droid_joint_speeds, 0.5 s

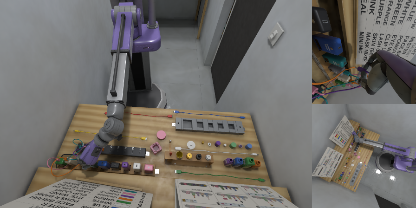R joints 5 83 261 -60 -54 6, 868 -229 176, -14 -82 -56, 99 -13 -5, 0, tips 18 37 104, 19 58 104, 7 32 70, -8 29 64, -17 31 56. Torso joints 692. Base. Camera 1076 106 891, -55 3 -83, 9 100 -2

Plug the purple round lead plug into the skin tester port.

[0.00, -0.07, 0.008, -0.04, 0.03, 0.07, 1.00, -0.001, -0.010, 0.007, -0.002, 0.007, 0.006, 0.000, 0.000, -0.002, 0.000, 0.000, 0.000, 0.000, 0.001, -0.003, 0.000, 0.000, 0.000, 0.000]
